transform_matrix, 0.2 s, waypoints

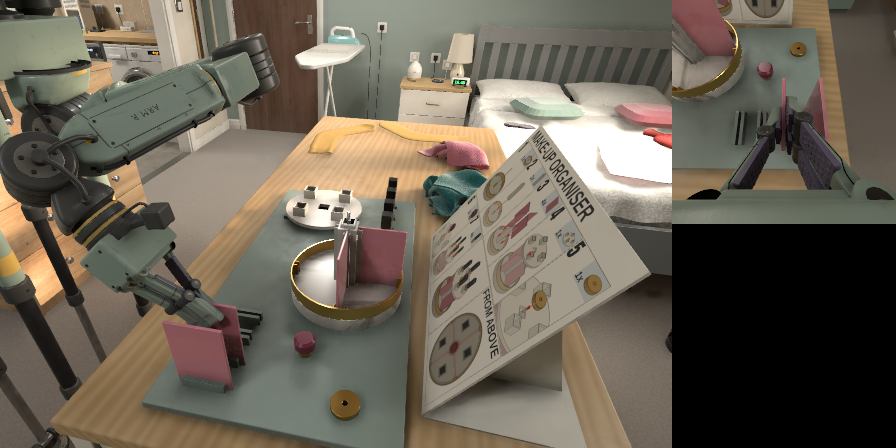R 629 -273 104, 68 1 -73, 1 -100 -1, 3. Base. Camera 860 -587 458, -17 84 -52, 98 21 1
matrix: 0.733 0.006 0.681 0.629 0.001 -1.000 0.008 -0.273 0.681 -0.005 -0.733 0.104; gripper: 0.003
base: 0.000 0.000 0.000

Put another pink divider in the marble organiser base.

matrix: 0.737 0.000 0.676 0.630 -0.003 -1.000 0.003 -0.272 0.676 -0.004 -0.737 0.146; gripper: 0.000
base: 0.000 -0.001 -0.001
